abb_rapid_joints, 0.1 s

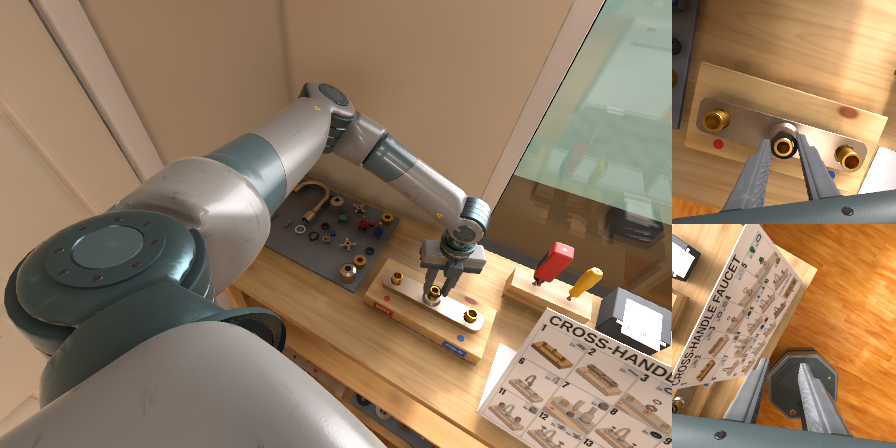R joints 103 58 -95 130 -81 90 -54, 463 -277 407, 0 0 -100, -82 -58 -1, 40. L joints 79 34 -111 99 -104 65 -70, 568 183 113, -1 0 -100, 64 -77 -1, 35. Torso joints 872. Base. Head 47 48. Camera 110 57 815, 45 49 -75, 73 -68 0
T_ROB_R: MoveAbsJ [102.8,58.0,-95.1,129.8,-81.5,89.9,-53.7], vmax, fine, tool0;
T_ROB_R: g_MoveTo 39.5;
T_ROB_L: MoveAbsJ [79.1,34.1,-111.5,99.1,-104.5,64.9,-70.4], vmax, fine, tool0;
T_ROB_L: g_MoveTo 34.6;
Set_torso [872.3];
Set_base [0.0,0.0,0.0];
Set_head [47.3,48.1];

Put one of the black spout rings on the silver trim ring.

T_ROB_L: MoveAbsJ [77.1,33.5,-111.9,97.3,-105.9,63.4,-70.6], vmax, fine, tool0;
T_ROB_L: g_MoveTo 25.6;
Set_base [-0.1,0.1,0.0];
